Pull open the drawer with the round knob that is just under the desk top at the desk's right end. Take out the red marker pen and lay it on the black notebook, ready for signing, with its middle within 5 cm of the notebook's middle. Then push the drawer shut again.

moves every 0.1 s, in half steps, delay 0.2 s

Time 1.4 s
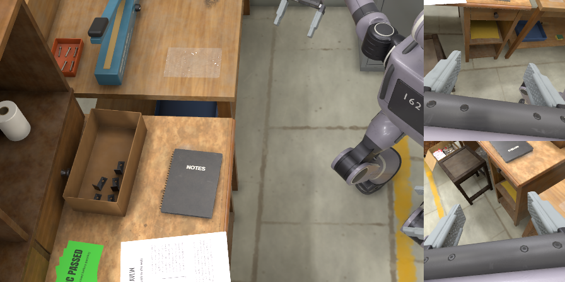C559 R539791513457555428414498551094e593815589 L593788369427556539543492590094e676816345

hold
R486506492503502499500
R463518479506508496500
R445532460510516493500
R437544444508524492500
R440552432506530496500
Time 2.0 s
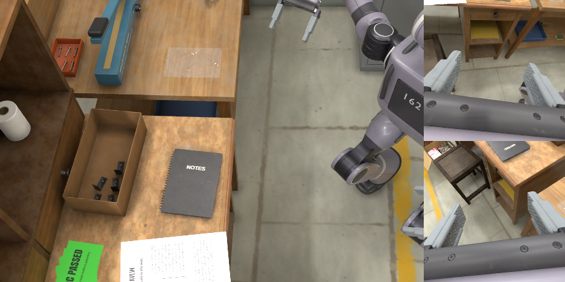C559 R531796507453560435418499558094e588811588 L593788369427556539543492590094e676816345

R447556426503534497500e429478473
R457558424501536498500e408494457
R462558424501536498500e389510440
R466558424500538500500e377530417
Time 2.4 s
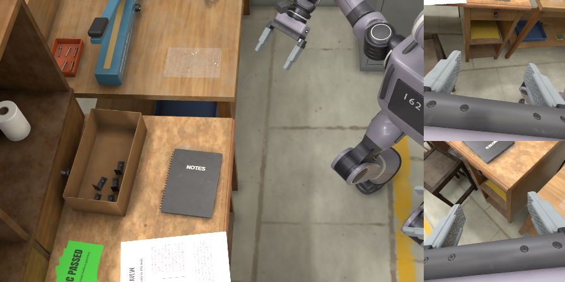C559 R521807493442563448432499574094e573806582 L593788369427556539542492590094e676816345

R470558423497538501500e376548395
R477558424497538503500
R479556425497538503466
R480556426498538504500
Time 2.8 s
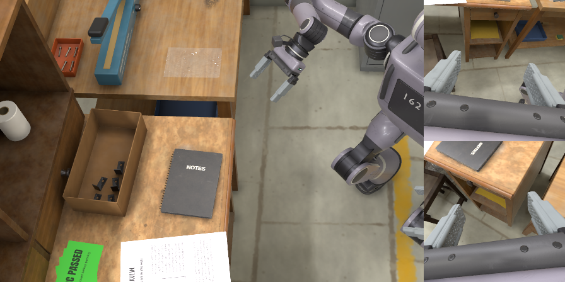C559 R515819477430562465455499589094e547815561 L593788369427556539542492590094e676816345

R481558424499538502500e446536369
R482558422499538502500e461512380
R483558420500538504500e472492380
R483560420500536504500e481482389
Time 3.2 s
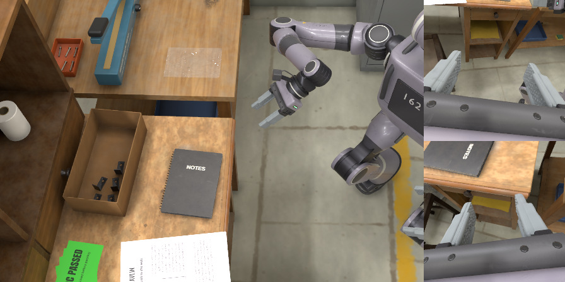C559 R510831461422561485481499598060e535823534 L593788369427556539542492590094e676816345

R484560418499534502500e491480391
R484558418499530502500e501474389
R484560417499524502500e509474397
R477560420499514502500e515472408
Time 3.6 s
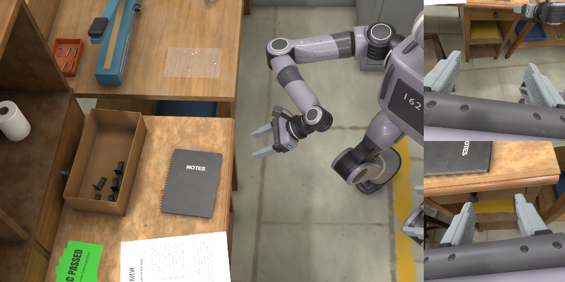C559 R506846441419558508509499600060e533818509 L593788369427556539543492590094e676816345

R470562425498502499500e516476430
R463560446e512492457
R463550475e505504483
R472534494
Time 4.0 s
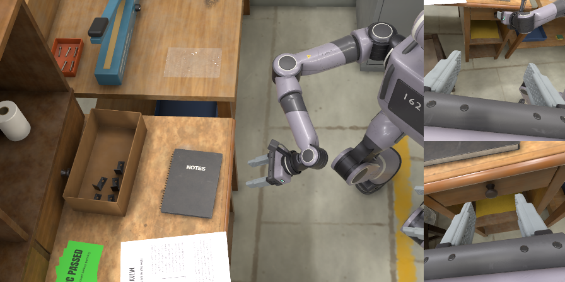C559 R500856429418557511513500599060e536815493 L593788369427556539543492590094e676816345

R487516501
hold
R500502500500498500500
hold
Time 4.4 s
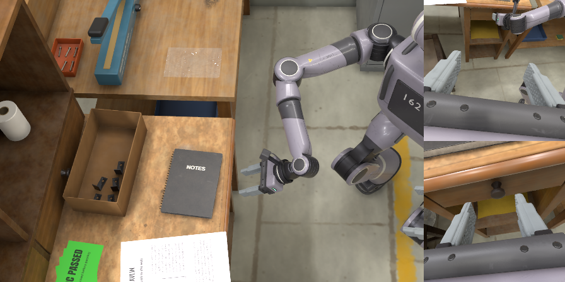C559 R496861428419557510512500599060e536816493 L593788369427556539543492590094e676816345

hold
R489510504
R473524506
R459536508
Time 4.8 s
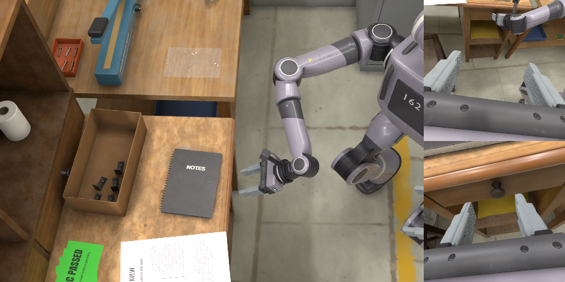C559 R496862428418557509511500599060e536816493 L593788369427556539543492590094e676816345

R455542508
R456540511
R461536509
R472524505
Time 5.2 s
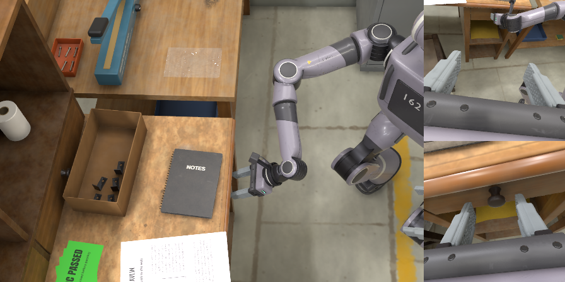C559 R485871431419557510511500599060e536820494 L593788369427556539543492590094e676816345

R486514502498500499460
R496504500498500499460
R497502501500500500460
hold
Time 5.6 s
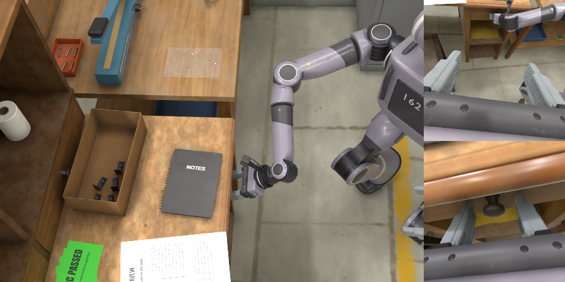C559 R482873431419558509511500599055e536822495 L593788369427556539543492590094e676816345

R500500500500500500461
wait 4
R506500501
R529500498
R560500494
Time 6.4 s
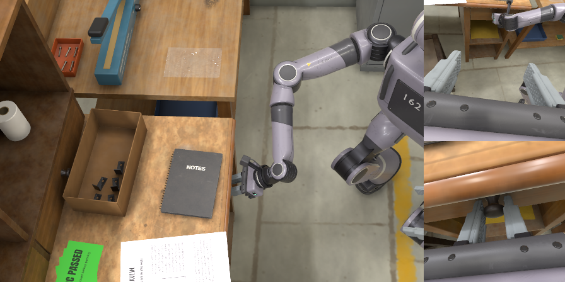C559 R482874431419557509511500599030e536822494 L593788369427556539543492590094e676816345

R586500492
R598500491
R601500490
R601500490
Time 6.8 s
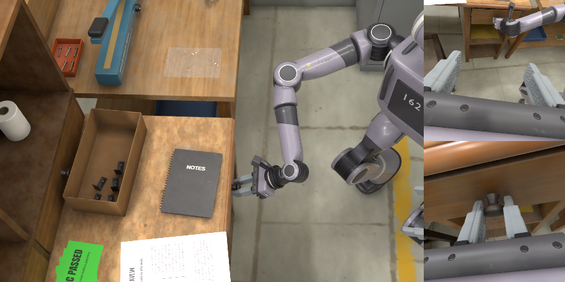C559 R496874430418557509511500599030e536823493 L593788369427556539543492590094e676816345

R601500490
R601500490
R601500490
R599500489
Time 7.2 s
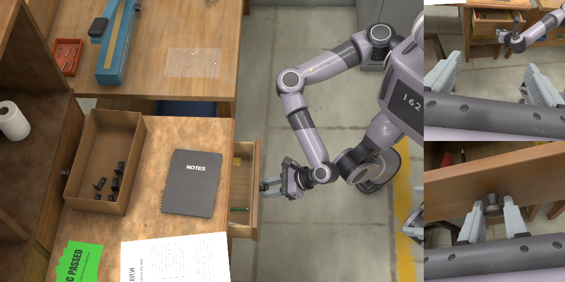C559 R517874427418557509511500599030e539825487 L593788369427556539543492590094e676816345

R592500490
R580500492
R564500493
R546500494501500498531
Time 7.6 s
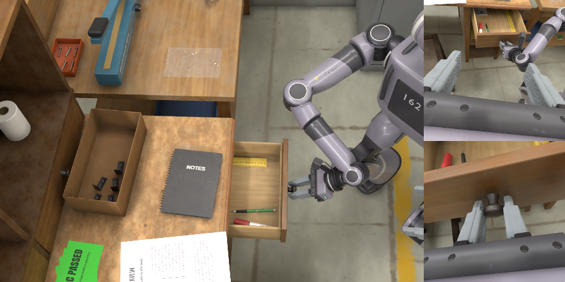C559 R537874425418557509511501599030e544826477 L593788369427556539543492590094e676816345

R525500498
R512500499
hold
hold
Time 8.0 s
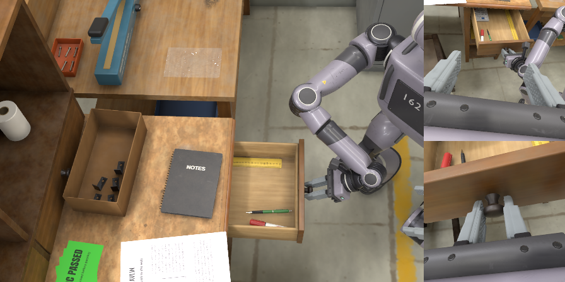C559 R545874424419557509512501599041e547822472 L593788369427556539543492590094e676816345

hold
hold
R509478500500498500500e505462489
R519454497501494498500e506436485
R520434494500484496500e501416498
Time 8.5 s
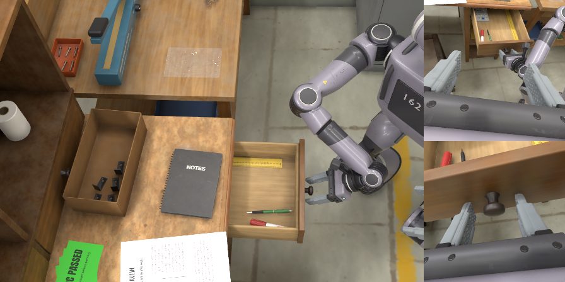C559 R546874424419558509512500599061e547819471 L593788369427556539543492590094e676816345

R511430494500476491500e492408518
R500432496501472487500e488398536
R489438495501470487500e491404546
R473450497503468488500e481432564
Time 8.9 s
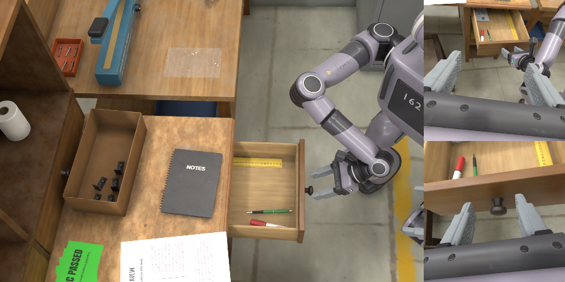C559 R549859423421561498498500600061e546800474 L593788369427556539543492590094e676816345

R460456497503468488500e470460577
R447464501503470488500
R443468501502472490500e467498584
R451478502504476491500e474508569
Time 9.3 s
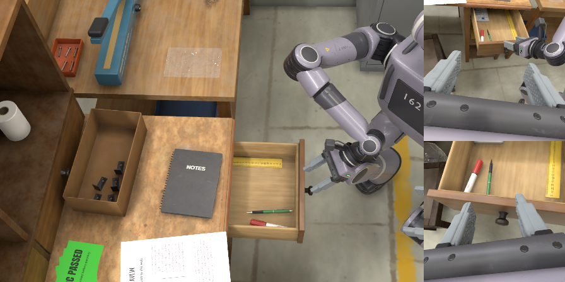C559 R543849422429569482475500597061e541789490 L593788369427556539543492590094e676816345

R462486501502482495500e484504550
R480492500501490498500e493502525
R493498501e498502510
R500500500
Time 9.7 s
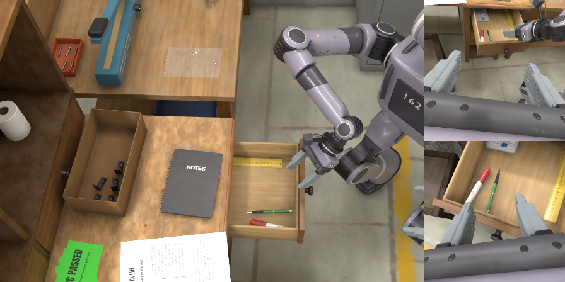C559 R533845423437573473460499592061e537790501 L593788369427556539543492590094e676816345

R500500500
R498500499498502499472
R490508493496508494500
R479516484491514490500
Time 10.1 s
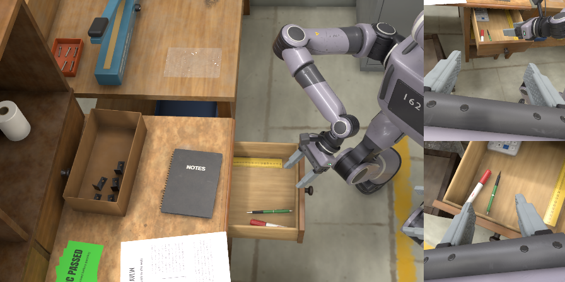C559 R533845423437573473460500592061e537790501 L593788369427556539543492590094e676816345

R471524476487520485500
R466528474484524482500
R462530472484526482500
R460530471484528482500
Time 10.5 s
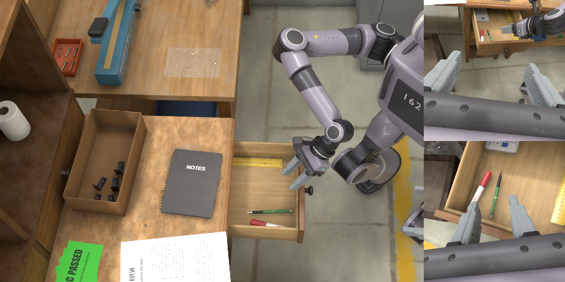C559 R528849419440576475471509595033e536795499 L593788369427556539543492590094e676816345

R461530470484528482500
R461534470484526482500
R457546468486526483500
R456556465488526484500
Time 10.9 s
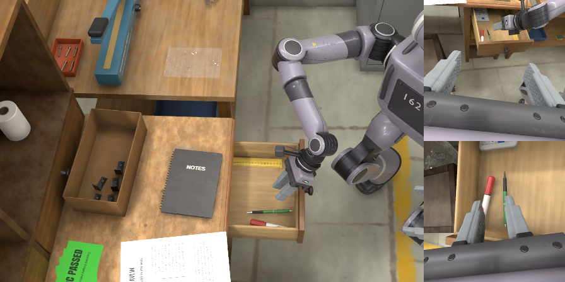C559 R519855413446581477494523597033e536802495 L593788369427556539543492590094e676816345

R467556470491518490500e508530473
R478548481495508496500
R489528491
hold
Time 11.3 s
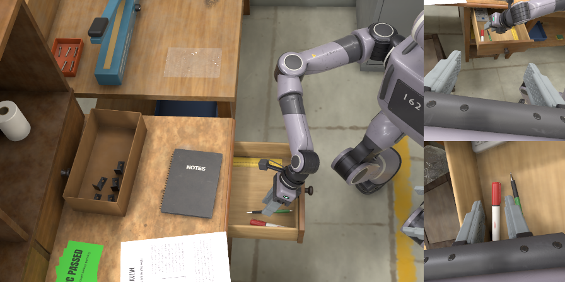C559 R511867406451584479512531595033e538809489 L593788369427556539543492590094e676816345

hold
hold
R492522494
R483544488
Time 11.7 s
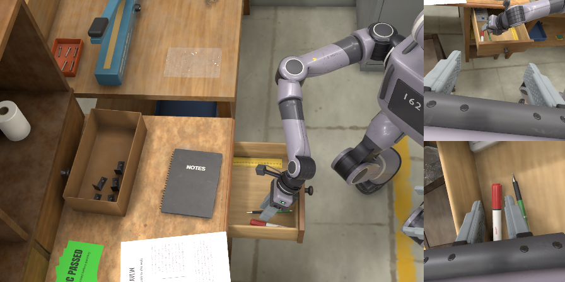C559 R510869406451584479511531594033e538809488 L593788369427556539543492590094e676816345

R482554487
R485546489499498502500
R490530493
R495514496499500502468
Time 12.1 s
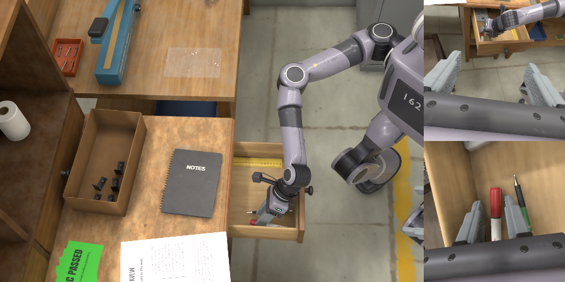C559 R507878404450584478511531595033e539815485 L593788369427556539543492590094e676816345

R497506497
hold
R498508499
hold
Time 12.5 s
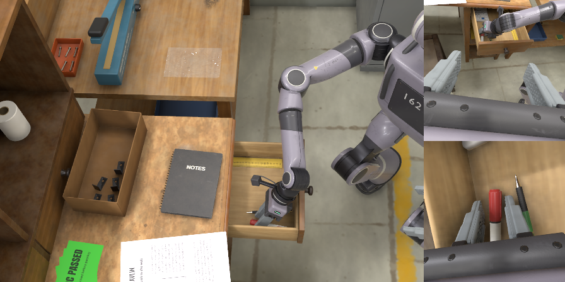C559 R506880403450583478510531594018e539816484 L593788369427556539543492590094e676816345

R499506502501500498500
hold
hold
hold
R493476510500500500500
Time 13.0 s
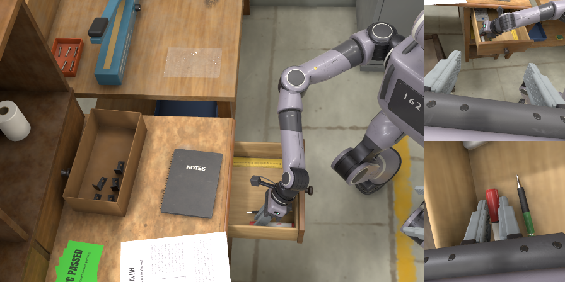C559 R506880403450584478510531594018e539816484 L593788369427556539543492590094e676816345

R485442520
R479408523499498502500
R481398524501496503500
R483392519503494503500e495444526
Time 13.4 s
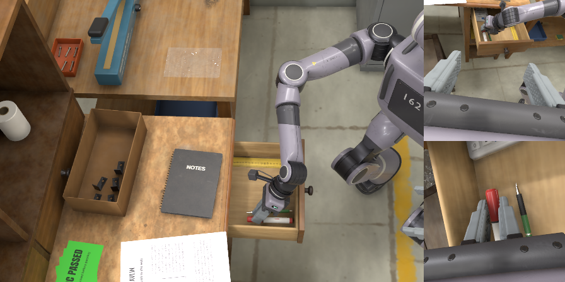C559 R503866407449583477509532594018e537811489 L593788369427556539543492590094e676816345

R484390511505492504500e502440514
R477392507507488505500
R462400512508484508500
R439420519510478513500
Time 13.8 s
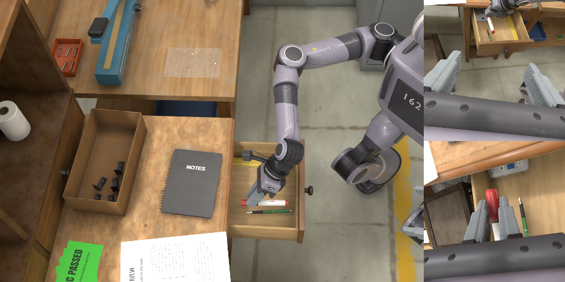C559 R499846409448582477503529596018e537799493 L593788369427556539543492590094e676816345

R416442526511472516500
R404464530512470516500
R399478530513468519500
R399488530513468519500
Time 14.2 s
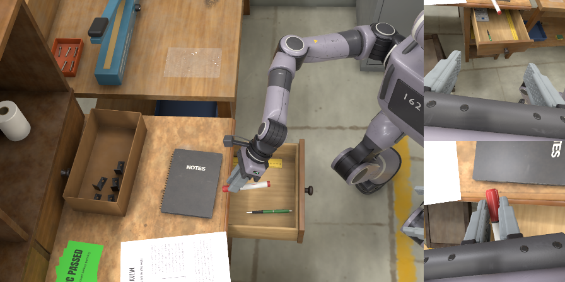C559 R483832414445579473482520596018e537796497 L593788369427556539543492590094e676816345

R398494532513470519500
R411498528512474518500
R425502521511478516500
R445512515508484512500
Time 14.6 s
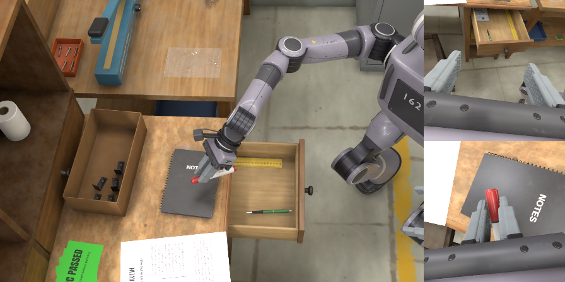C559 R463830421442575469460507591018e536799496 L593788369427556539543492590094e676816345

R463520510507490510500
R481516504
hold
R500500500500498500500
